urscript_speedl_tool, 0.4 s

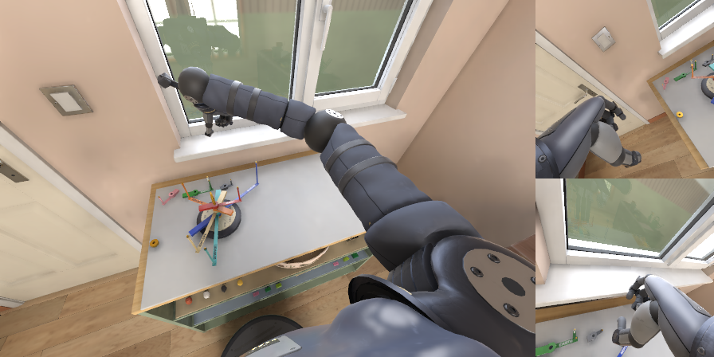R -181 330 551, -19 98 8, 31 -2 95, 21, tips 17 22 107, 17 73 107, 7 44 74, -10 41 66, -21 39 60. L -489 279 138, 3 100 1, 43 0 -91, 44, tips 15 -4 125, 15 -81 125, 6 -44 74, -10 -40 66, -21 -39 60. Base. Head -26 46. Camera 624, 0 72 70, 100 0 0

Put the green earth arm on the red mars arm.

speedl(in_tool([0.000, 0.000, 0.000, 0.00, 0.00, 0.00]), a=5) # right
rq_move(197) # right
set_thumb([0.000, 0.000, 0.000]) # right
set_index([0.000, 0.000, 0.000]) # right
set_middle([0.000, 0.000, 0.000]) # right
set_ring([0.000, 0.000, 0.000]) # right
set_little([0.000, 0.000, 0.000]) # right
speedl(in_tool([0.147, -0.127, 0.137, 0.01, 0.17, 0.05]), a=5) # left
rq_move(189) # left
set_thumb([0.000, -0.037, 0.000]) # left
set_index([0.000, 0.013, 0.000]) # left
set_middle([0.000, 0.000, 0.000]) # left
set_ring([0.000, 0.000, 0.000]) # left
set_little([0.000, 0.000, 0.000]) # left
set_base([0.000, 0.000, 0.000])
set_head([0.00, 0.00])
